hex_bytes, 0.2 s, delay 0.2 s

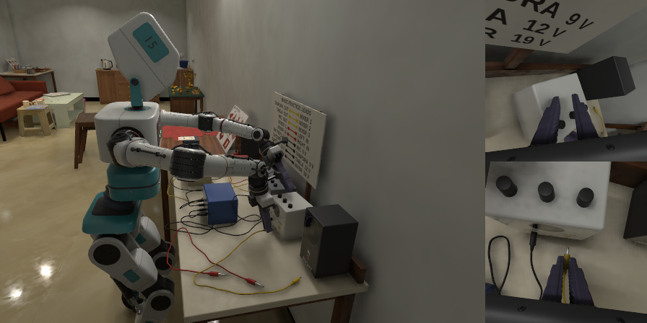R 120 642 971, 24 97 9, 35 0 -94, 10. L 209 527 1086, 45 64 -62, 8 -72 -69, 23. Base. Camera 696, 1 36 93, 100 -4 0

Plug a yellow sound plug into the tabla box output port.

800800800800800800F53800800800800800800D1F800800800
